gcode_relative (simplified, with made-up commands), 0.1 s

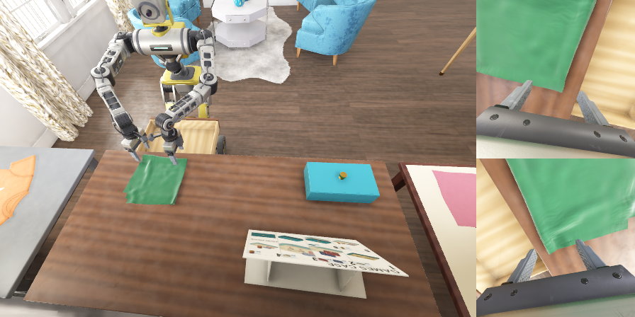R 595 -58 850, 8 -1 -100, 98 -21 8, 76. L 604 129 851, 8 0 -100, -100 3 -8, 88. Base. Camera 1187 513 1674, -57 -9 -82, -7 100 -6

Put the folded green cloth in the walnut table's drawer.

T1 G91 G1 X1.8 Y0.1 Z-12.7 A-0.2 B0.4 C0.4 S71.4
T2 G91 G1 X1.8 Y0.6 Z-12.6 A0.2 B0.1 C-0.4 S57.9
